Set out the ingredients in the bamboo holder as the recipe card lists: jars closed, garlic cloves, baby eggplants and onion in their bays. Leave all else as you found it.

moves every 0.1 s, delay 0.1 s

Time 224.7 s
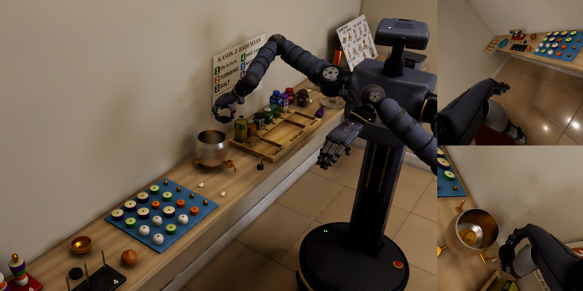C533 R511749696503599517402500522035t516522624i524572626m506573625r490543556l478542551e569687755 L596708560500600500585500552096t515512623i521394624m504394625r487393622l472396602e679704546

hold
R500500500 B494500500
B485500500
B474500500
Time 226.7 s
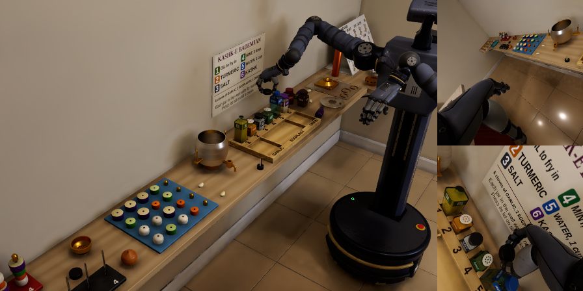C533 R565749768503599517403500523035t516522624i524572626m506573625r490543556l478542551e623687825 L648708631500600500586500551096t515512623i521394624m504394625r487393622l472396602e731704616

hold
R499502498 B500500500
R500509499
R502518501
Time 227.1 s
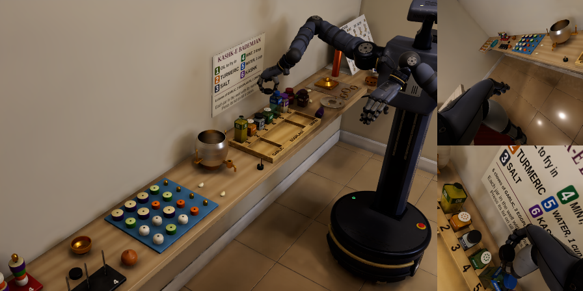C533 R565750769504598517403500523035t516522624i524572626m506573625r490543556l478542551e624687827 L648709631500600500586500551096t515512623i521394624m504394625r487393622l472396602e731704617

R502526500t500517496i499490498m501491497
R502532498500499500500
R501531498
R501525499
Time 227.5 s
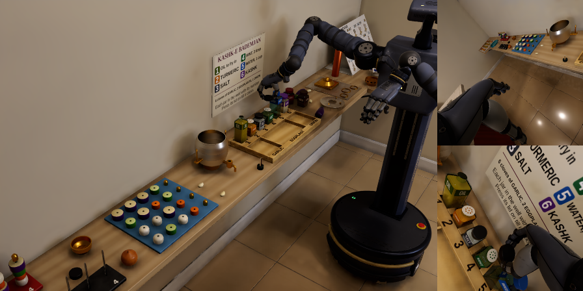C533 R566761769504598517403500523035t515522624i524572626m507573625r490543556l478542551e622688825 L649708632500600500586500551096t515512623i521394624m504394625r487393622l472396602e731704617

R502516500
R501509500
R500505500
R500503500
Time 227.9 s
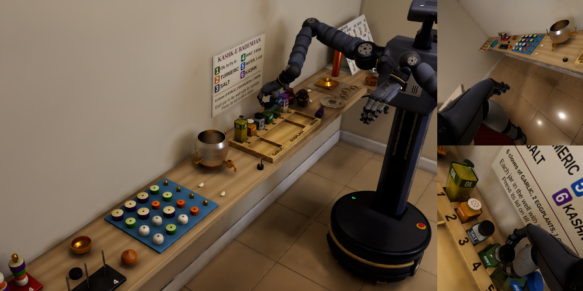C533 R566769768504598517403500522035t514522624i524572626m507573625r490543556l478542551e619689823 L649708632500600500586500551096t515512623i521394624m504394625r487393622l472396602e731704617

R501502500
R501501500t502518496
R500501500
hold
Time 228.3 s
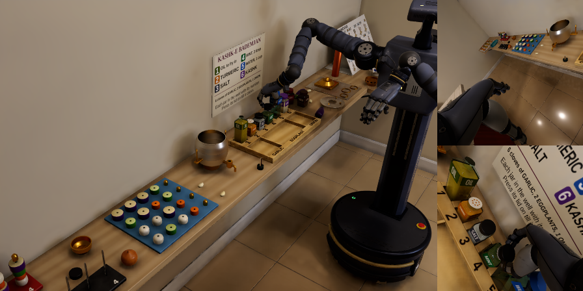C533 R567770769504598517403500522035t514522624i524572626m507573625r490543556l478542551e619689823 L649708632500600500586500551096t515512623i521394624m504394625r487393622l472396602e731704617

hold
hold
R500501499
R500502498498499501500t503518496
R500504498496499501500
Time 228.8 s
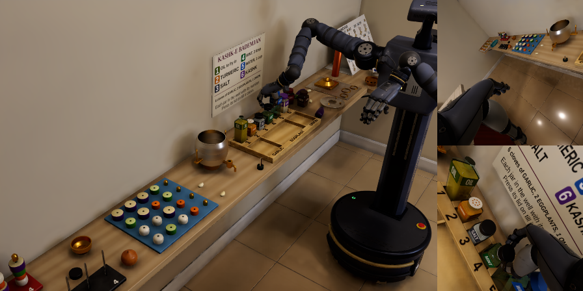C533 R566770768504598517403500522035t515522624i524572626m507573625r490543556l478542551e619690823 L649708632500600500586500551096t515512623i521394624m504394625r487393622l472396602e731704617

R500505499497500501500
R500505500
R500505500
R500506500
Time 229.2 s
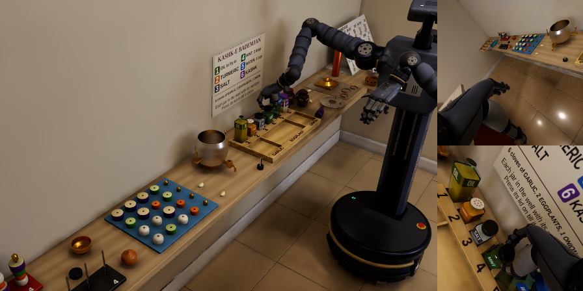C533 R566772768502599513402499522035t516522624i524572626m507573625r490543556l478542551e619689823 L649708632500600500586500551096t515512623i521394624m504394625r487393622l472396602e731704617

R500505500
hold
hold
R501500500t502516497i498492498m499493498
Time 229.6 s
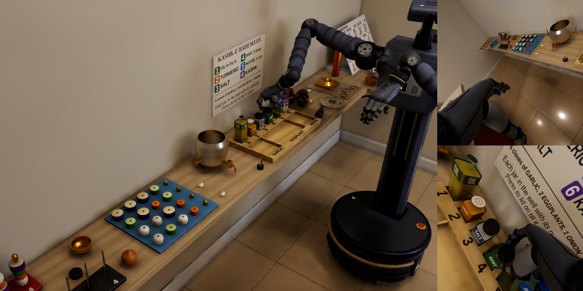C533 R566774768502599513402499522035t516522624i524572626m507573625r490543556l478542551e618690822 L649708632500600500586500551096t515512623i521394624m504394625r487393622l472396602e731704617

Rt501507499i499497499m500497499
Rt500499500i500501500m500501500
Rt500498500i501502500m501502500
Rt500497500i500503500m500503500
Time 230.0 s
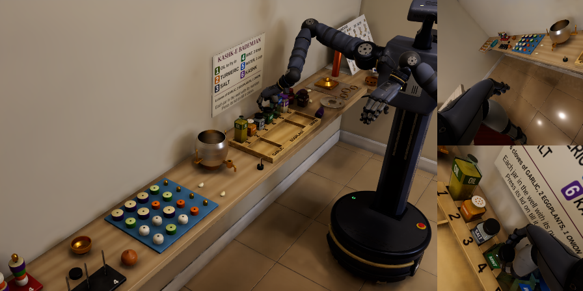C533 R566774768502599513402499522038t516520625i524573626m507574625r490543556l478542551e618690822 L649708632500600500586500551096t515512623i521394624m504394625r487393622l472396602e731704617

Rt500496500i500504500m500504500
Rt500495500i500505500m500505500r500499504l501498502
Rm500502500l500499503
Rt499498500r500498507l501498506
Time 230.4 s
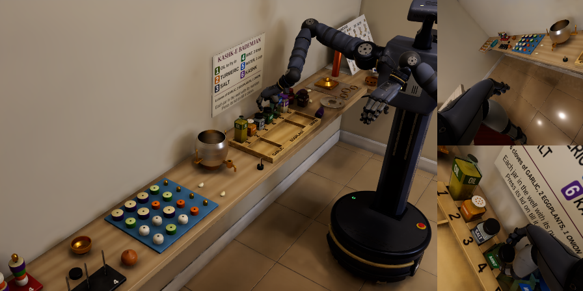C533 R566774768502599513402499522048t516516625i524578626m507579625r490542558l478541552e618690822 L649708632500600500586500551096t515512623i521394624m504394625r487393622l472396602e731704617

Rl500500504
R500499500r500501503l500500502
R500493500r500500502l500500502
R500486501i500499500r500500502
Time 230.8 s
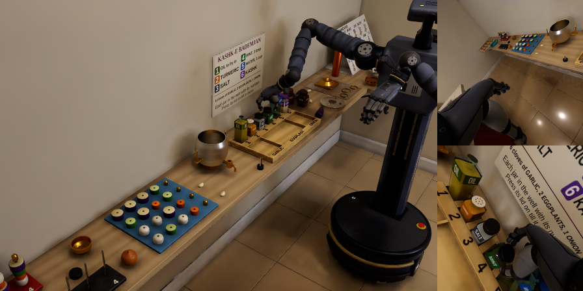C533 R566774768502599513402499522049t515515625i524579626m507579625r490541563l478540557e619690822 L649708632500600500586500551096t515512623i521394624m504394625r487393622l472396602e731704617

R500488501m499500500r500499502
Rl500500501
R500499500
hold
Rt500503500i500497500m500497500l501499501
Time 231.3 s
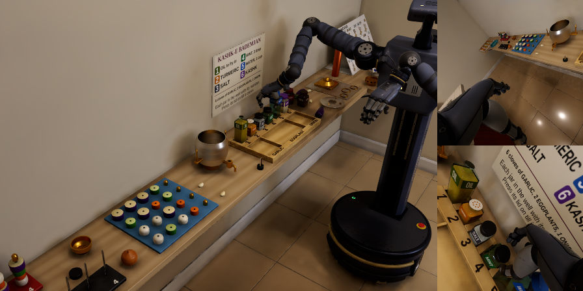C533 R566770768502599513402499522049t515514625i524579626m506579625r490541566l478540559e620688824 L649708632500600500586500551096t515512623i521394624m504394625r487393622l472396602e731704617

Rt500511500i500489500m500489500
Rt500512500i500488500m500488500
Rt500512500i500487500m500488500
Rt500510500i500494500m500495500
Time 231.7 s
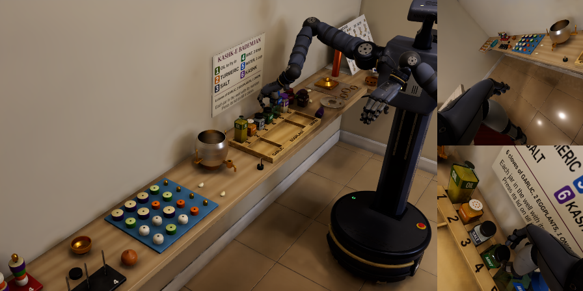C533 R566770768502599513402499522028t515525625i524568626m506568625r490540566l479539560e620688824 L649708632500600500586500551096t515512623i521394624m504394625r487393622l472396602e731704617

Rt500505500i500494500m500495500
Rt500504500m500496500
Rt501507498i499494499m500495499
Rt500502500i500499500m500498500
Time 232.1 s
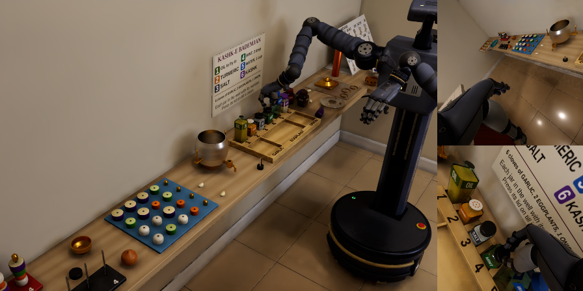C533 R566770768502599513402499522014t515532625i524561626m506562625r490540566l479539560e620688824 L649708632500600500586500551096t515512623i521394624m504394625r487393622l472396602e731704617

R500502500
R500504500
R500505500t500499500i500501500
R501506500
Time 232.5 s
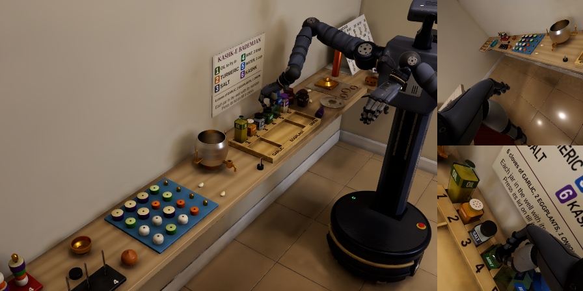C533 R566771768502599513402499522012t515533625i524559625m506560625r490540566l479539560e620689823 L649708632500600500586500551096t515512623i521394624m504394625r487393622l472396602e731704617

R501508501
R501510501e498506499
R500512501i500501500
R500514501
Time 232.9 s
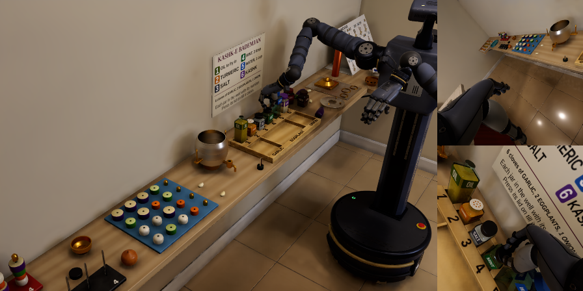C533 R566772768501599513402498522012t514533624i523559625m506560625r490540566l479539560e619689823 L649708631500600500586500551096t515512623i521394624m504394625r487393622l472396602e731704617

R498502501500500500500
R499501501500500499500
Ri500501501
hold
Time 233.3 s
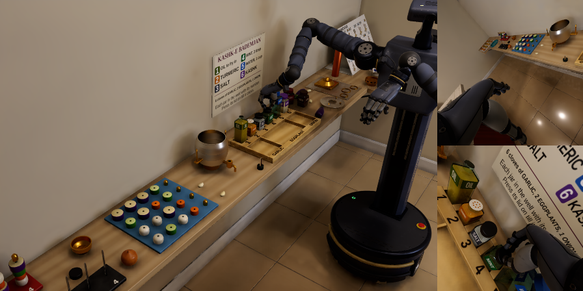C533 R565772768502599512402499522012t515533624i523560625m506560625r490540566l479539560e620689824 L648709632500600500586500551096t515512623i521394624m504394625r487393622l472396602e732704617

R501502500501500500500
hold
R501502501
R501495500500500499500i501501500
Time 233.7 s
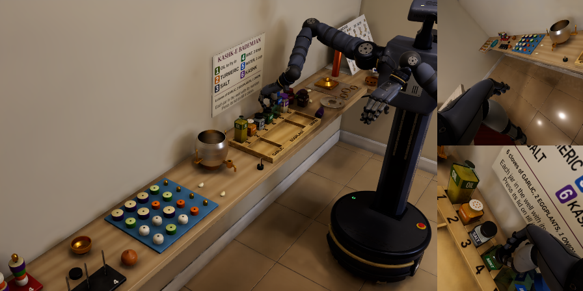C533 R566771768501599513402498522012t515533624i523560626m506560625r490540566l479539560e620690823 L649708632500600500586500551096t515512623i521394624m504394625r487393622l472396602e731704617

R500488497t500497500i501504500m500503500
R495483490500499499500t500489500i500512500m500511500
R490483481499499500500t500481500i500519500m500519500
R484486470498498500500t500483500m500517500
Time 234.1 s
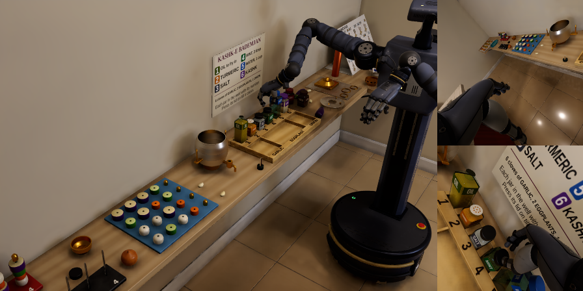C533 R564766765502599513402499521026t515527625i524568626m506567626r490540566l479539560e620690823 L649708632500600500586500551096t515512623i521394624m504394625r487393622l472396602e731704617

R479487461497497500500
R476487457497497500500
R476488457497497500500
R477488457497497500500
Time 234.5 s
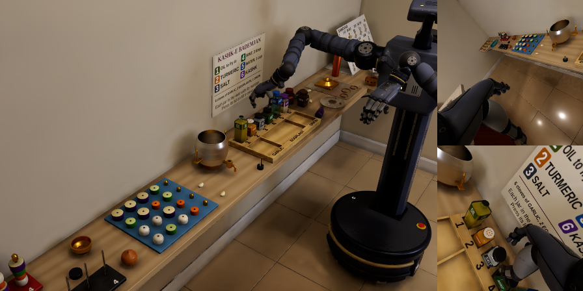C533 R555760747502600509401501517053t515513625i524580626m506581626r490540566l479539560e610697815 L648708632500600500586500551096t515512623i521394624m504394625r487393622l472396602e731704617

R477487457497497501500
R477487457497497501500
R477488457497497501500e481514462
R478488460498497501500
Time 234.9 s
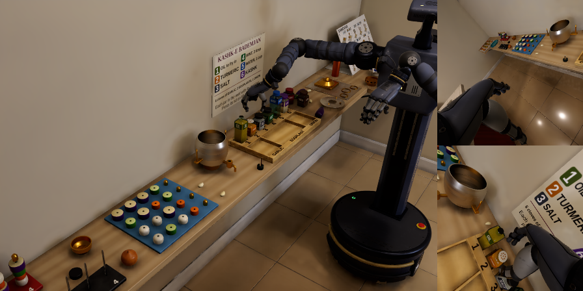C533 R545755728502600504401501513053t515513625i524580626m506581626r490540566l479539560e601707800 L649708632500600500586500551096t515512623i521394624m504394625r487393622l472396602e731704617

R481489464498498501500
R486492472498498500500
R489493480
R494496490499499501500
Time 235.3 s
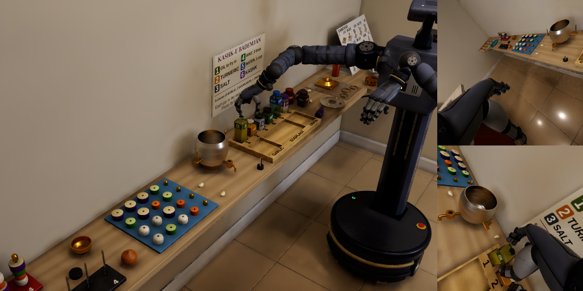C533 R537750713502600502400502509053t515513625i524580626m506581626r490540566l479539560e595711785 L649708631500600500586500551096t515512623i521394624m504394625r487393622l472396602e732704617

R499499497499500501500
hold
hold
hold
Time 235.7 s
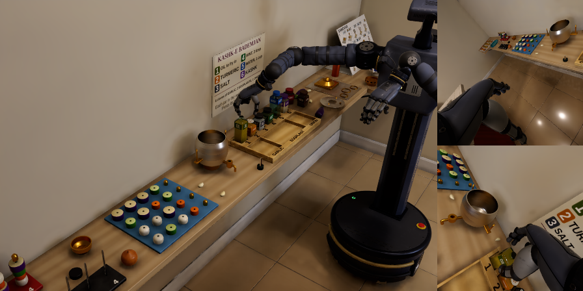C533 R536750711501600501400501509053t515513625i524580626m506581626r490540566l479539560e594711782 L649708632500600500586500551096t515512623i521394624m504394625r487393622l472396602e732704617

R500500500 B502500500
B506500500
B512500500
B517500500
